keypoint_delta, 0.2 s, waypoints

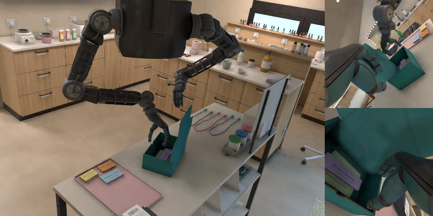R 59 775 1174, -11 90 -42, 91 -7 -40, 69, tips 16 5 125, 21 88 125, 4 89 125, -12 89 122. L 166 710 1477, 14 82 -56, 28 51 81, 25, tips 15 -27 124, 21 -67 125, 4 -67 125, -13 -68 122. Base. Camera 1770, 5 45 89, 99 -11 0

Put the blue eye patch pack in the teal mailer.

R461490469492499509495499495t500500500i500500500m500500500r500500500 L500500500501502503498498496t500500500i500500500m500499500r500500500 B500500500
